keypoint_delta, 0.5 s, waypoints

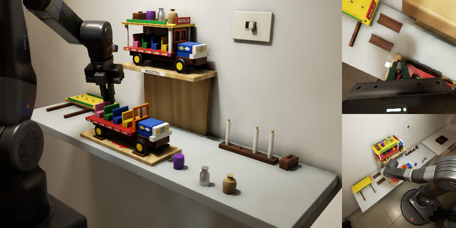R -200 316 1094, 6 96 26, 98 -1 -19, 11. Base. Camera 1222, 0 32 95, 100 -1 0

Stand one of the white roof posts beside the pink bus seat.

R500503500485500504515500498 B500500500
